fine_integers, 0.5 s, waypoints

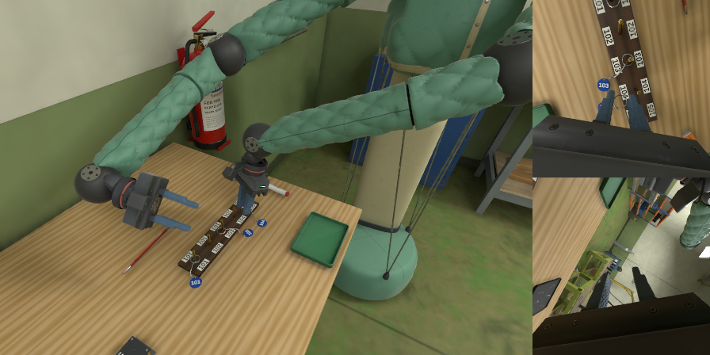R 868 -452 203, -14 97 -20, -69 5 72, 39. L 675 -424 70, 21 -14 -97, -56 -83 -1, 24. Camera 1190 -146 640, -72 -30 -62, -40 92 2
86813,-45176,20259,-9327,19628,17011,3862,67466,-42381,6952,29141,-8997,3742,2439

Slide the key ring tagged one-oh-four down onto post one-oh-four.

86801,-45146,20271,-9322,19643,17000,3862,67273,-46228,6856,28225,-10780,3822,1950
